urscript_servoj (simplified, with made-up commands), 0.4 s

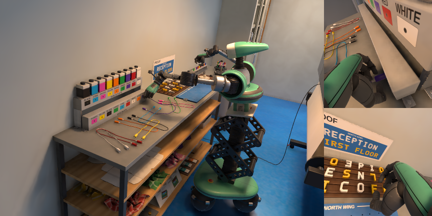R joints 48 84 -12 127 64 -83 65, 490 -339 227, 24 11 -96, 89 -42 17, 12, tips 17 28 107, 17 66 108, 6 43 75, -10 41 66, -22 39 60. L joints 105 31 -108 72 60 -91 140, 669 273 37, 32 0 -95, 0 -100 0, 13, tips 17 -27 107, 17 -67 108, 6 -43 71, -10 -41 61, -22 -40 56. Torso joints 203. Base. Camera -237 1917 756, 39 -84 -39, -89 -45 9
right: servoj([0.8440, 1.4583, -0.2110, 2.2204, 1.1224, -1.4533, 1.1289])
right: rq_move(223)
right: set_thumb([0.017, 0.028, 0.107])
right: set_index([0.017, 0.066, 0.108])
right: set_middle([0.006, 0.043, 0.075])
right: set_ring([-0.010, 0.041, 0.066])
right: set_little([-0.022, 0.039, 0.060])
left: servoj([1.8403, 0.5441, -1.8788, 1.2547, 1.0504, -1.5796, 2.4376])
left: rq_move(220)
left: set_thumb([0.017, -0.027, 0.107])
left: set_index([0.017, -0.067, 0.108])
left: set_middle([0.006, -0.043, 0.071])
left: set_ring([-0.010, -0.041, 0.061])
left: set_little([-0.022, -0.040, 0.056])
set_torso([0.203])
set_base([0.000, 0.000, 0.0000])

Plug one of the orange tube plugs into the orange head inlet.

right: servoj([0.8375, 1.4639, -0.2102, 2.2216, 1.1234, -1.4466, 1.1316])
right: set_index([0.017, 0.067, 0.108])
right: set_little([-0.021, 0.039, 0.060])
left: servoj([1.9218, 0.6925, -1.8898, 1.5496, 1.0550, -1.6678, 2.5117])
left: set_thumb([0.017, -0.026, 0.107])
left: set_index([0.018, -0.067, 0.107])
left: set_middle([0.006, -0.043, 0.074])
left: set_ring([-0.010, -0.041, 0.064])
left: set_little([-0.022, -0.040, 0.058])
set_torso([0.204])
